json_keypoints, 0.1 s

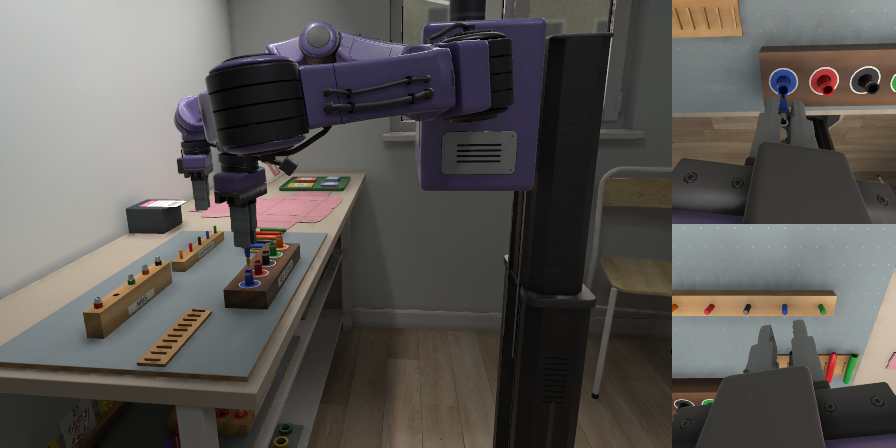R 637 -194 923, -1 0 -100, 18 -98 0, 19. L 432 112 932, 0 0 -100, -22 -98 0, 12. Base. Camera 158 915 1183, 13 -96 -26, -99 -13 -3
{"right": {"points": [637.4, -193.3, 1043.1, 633.3, -174.5, 923.1, 640.2, -212.6, 923.1]}, "left": {"points": [431.5, 112.5, 1052.3, 428.4, 97.0, 932.3, 435.4, 127.8, 932.3]}, "base": [0.0, 0.0, 0.000]}

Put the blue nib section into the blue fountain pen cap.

{"right": {"points": [638.5, -193.7, 999.9, 634.1, -175.0, 879.9, 641.6, -213.0, 879.9]}, "left": {"points": [431.5, 112.4, 1052.6, 429.7, 102.6, 932.6, 434.1, 122.1, 932.6]}}
